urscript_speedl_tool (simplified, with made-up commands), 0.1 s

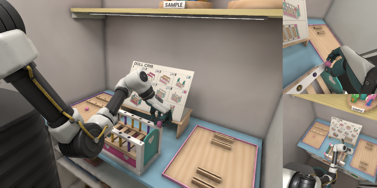R 96 421 660, -1 100 1, 99 1 -14, 19, tips 15 29 124, 24 63 125, 6 62 125, -10 42 56, -22 41 51. Base. Camera 601, 1 40 92, 100 -3 0

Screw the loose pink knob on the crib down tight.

speedl(in_tool([0.002, -0.004, 0.001, 0.02, 0.02, 1.29]), a=5)
rq_move(245)
set_thumb([-0.002, -0.011, 0.000])
set_index([0.010, 0.015, 0.004])
set_middle([0.000, 0.000, 0.000])
set_ring([0.000, 0.000, 0.000])
set_little([0.000, 0.000, 0.000])
set_base([0.000, 0.000, 0.00])
